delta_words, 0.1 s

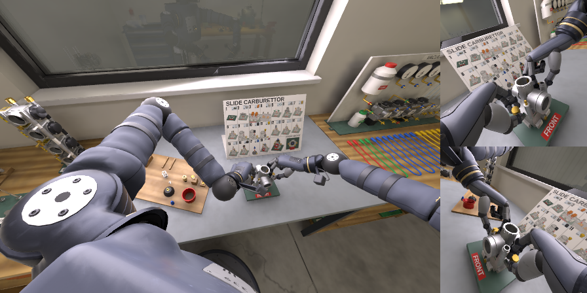R 225 550 328, -35 93 -5, -72 -23 65, 6, tips 13 36 123, 23 50 123, 6 63 126, -10 40 60, -21 40 55. L 129 550 314, 39 91 12, -27 24 -93, 9, tips 21 -35 124, 24 -60 126, 5 -57 124, -9 -40 61, -20 -39 55. Base. Head 32 48. Camera 632, 0 74 67, 100 0 0

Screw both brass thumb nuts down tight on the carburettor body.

R away 2 cw 18 close 6t506522491i498496498m499483492r500501497l501501499 L up 1 away 1 cw 18 close 9t496476490i497512496m500507498r499499497l500500499 B500500500
